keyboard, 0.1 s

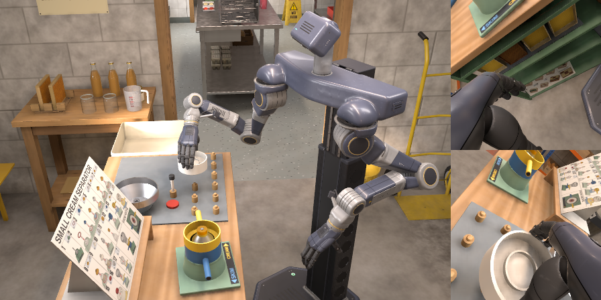R -150 928 1581, -1 100 -5, -12 -5 -99, 96, tips 14 -16 121, 21 113 119, 4 113 123, -12 108 121, -29 105 102. L 303 1043 1128, 23 97 6, 96 -23 15, 96, tips 15 12 123, 21 -106 124, 4 -106 125, -13 -107 121, -28 -104 102. Base. Camera 1093, -1 49 87, 100 2 0

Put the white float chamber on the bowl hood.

R> d8 r10 s24 q2
